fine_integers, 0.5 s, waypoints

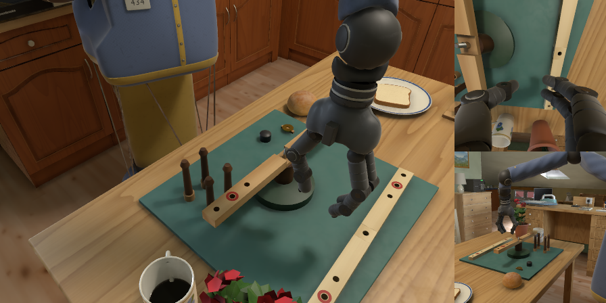R 853 100 133, 6 -11 -99, 90 44 0, 44, tips 0 -34 176, 15 33 178, -15 33 179. Camera 1164 -199 577, -70 28 -65, 39 92 -2
85340,10031,13350,16101,25665,-982,4385,0,-3371,17635,1517,3251,17766,-1517,3276,17857

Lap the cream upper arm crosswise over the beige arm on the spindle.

92545,13241,6722,16535,26760,69,4390,0,-3416,17629,1517,3230,17746,-1517,3198,17850
